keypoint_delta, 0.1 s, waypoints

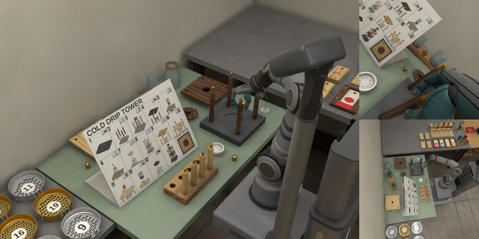R 225 1066 1381, 0 100 -1, -86 0 51, 26, tips 13 20 104, 20 59 105, 5 58 105. Base. Camera 1237, 0 63 77, 100 1 0

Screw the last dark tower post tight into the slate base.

R500500500511500538491500471t499499500i500500500m500500500 B500500500
